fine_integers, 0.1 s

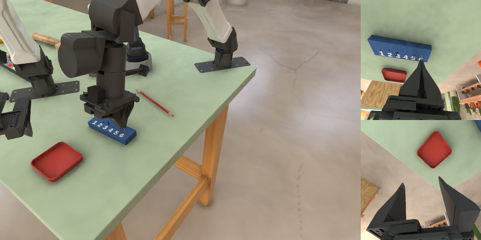R 397 -297 128, 7 2 -100, -4 100 1, 75. L 333 -88 45, 20 -20 -96, 75 66 2, 0. Camera 792 -89 451, -71 22 -67, 29 96 1
39739,-29670,12807,-637,30738,237,7500,33274,-8844,4527,11946,26108,-1482,24

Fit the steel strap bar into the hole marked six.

39731,-29666,12797,-638,30743,238,7500,33338,-8808,4122,11946,26108,-1482,21
